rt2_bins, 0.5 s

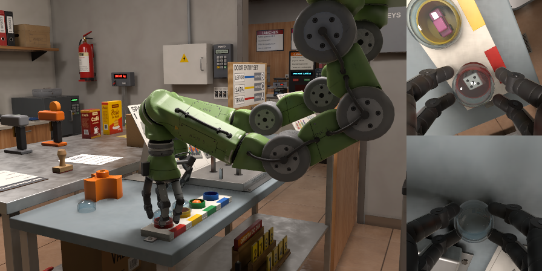R 630 -93 877, 0 0 -100, 94 35 0, 31, tips 18 -24 146, 18 24 146, -18 23 146, -18 -24 146. L 443 247 903, 0 0 -100, -87 50 0, 47, tips 19 31 146, 18 -31 146, -18 -31 146, -18 32 146. Base. Camera -114 1048 1241, 48 -86 -15, -88 -48 -2

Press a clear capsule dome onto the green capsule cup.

0 128 129 144 128 128 128 222 128 128 128 128 128 128 128 128 128 128 128 128 128 128 145 128 128 128 146 128 129 128 128 129 129 128 128 128 128 129 128 128 128 128
